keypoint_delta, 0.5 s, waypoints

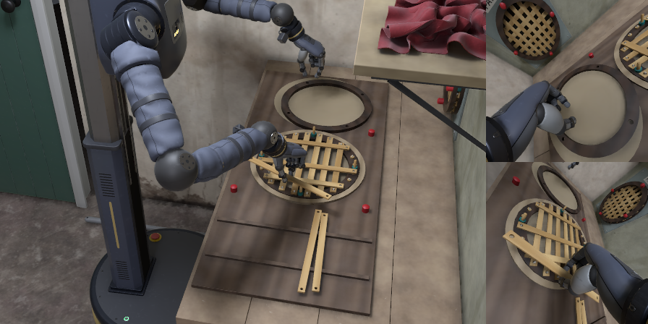R 118 1200 1407, 10 99 -9, 63 1 78, 6, tips 15 32 125, 16 60 126, 7 45 63, -10 42 56, -22 42 51. L 216 1160 1876, 0 100 0, -98 0 21, 12, tips 15 -28 124, 15 -66 126, 6 -44 74, -10 -40 66, -21 -39 60. Base. Camera 1285, 0 63 77, 100 1 0

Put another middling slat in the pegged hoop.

R538502553516499511496499509t501513496i502489496m500500500r500500500l500500500 L500500500496500501504500500t500500500i500500500m500500500r500500499l501500499 B500500500
